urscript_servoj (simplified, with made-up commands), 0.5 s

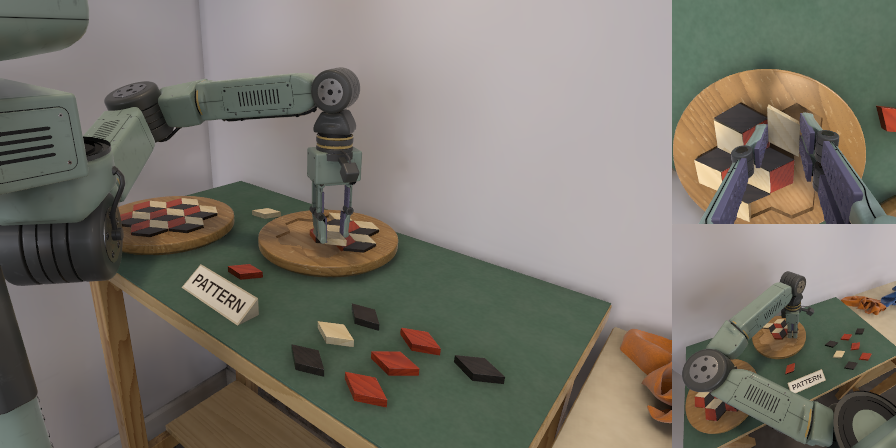R joints -49 102 76 114 73 98 54, 647 -74 931, -1 0 -100, -85 52 0, 33. Torso joints 615. Base. Camera 21 -563 1270, 73 56 -38, 62 -79 3
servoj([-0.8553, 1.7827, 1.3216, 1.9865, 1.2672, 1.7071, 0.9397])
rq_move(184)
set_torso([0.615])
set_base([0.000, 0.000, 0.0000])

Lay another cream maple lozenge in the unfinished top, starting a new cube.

servoj([-0.8866, 1.7710, 1.3317, 1.9699, 1.2917, 1.7112, 1.0029])
rq_move(201)
set_base([0.000, 0.000, -0.0001])
